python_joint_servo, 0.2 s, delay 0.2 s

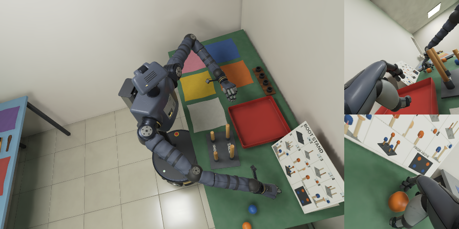R joints 75 25 -96 36 96 -34 -5, 755 -268 22, 0 0 -100, 97 25 0, 74, tips 15 2 124, 24 92 125, 6 92 125, -10 40 66, -21 39 60. L joints 16 86 -54 116 -143 -32 -147, 444 241 157, 44 -64 -63, -48 43 -77, 44, tips 15 -17 124, 23 -76 125, 6 -77 125, -10 -40 66, -22 -39 59. Torso joints 698. Base. Camera 599 -632 1489, -33 43 -84, 93 31 -21
right.servo_j([1.306, 0.440, -1.682, 0.631, 1.668, -0.602, -0.092])
right.gripper.move(0.074)
right.move_thumb(0.015, 0.002, 0.124)
right.move_index(0.024, 0.092, 0.125)
right.move_middle(0.006, 0.092, 0.125)
right.move_ring(-0.010, 0.040, 0.066)
right.move_little(-0.021, 0.039, 0.060)
left.servo_j([0.285, 1.498, -0.934, 2.019, -2.498, -0.562, -2.561])
left.gripper.move(0.044)
left.move_thumb(0.015, -0.017, 0.124)
left.move_index(0.023, -0.076, 0.125)
left.move_middle(0.006, -0.077, 0.125)
left.move_ring(-0.010, -0.040, 0.066)
left.move_little(-0.022, -0.039, 0.059)
torso.move(0.698)
base.move(0.000, 0.000, 0.000)

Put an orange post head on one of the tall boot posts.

right.servo_j([1.306, 0.440, -1.682, 0.632, 1.668, -0.602, -0.091])
right.gripper.move(0.060)
right.move_thumb(0.015, 0.011, 0.124)
right.move_index(0.024, 0.084, 0.125)
right.move_middle(0.006, 0.084, 0.125)
right.move_little(-0.021, 0.039, 0.059)
left.move_little(-0.021, -0.039, 0.059)
